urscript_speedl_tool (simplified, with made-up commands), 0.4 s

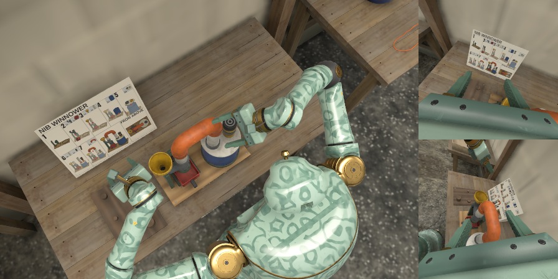R 43 981 370, -80 60 -4, -46 -56 69, 77. L -279 1060 273, -54 64 55, 71 -1 70, 72. Base. Camera 1495, 0 94 33, 100 0 0

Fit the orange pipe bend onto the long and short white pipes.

halt
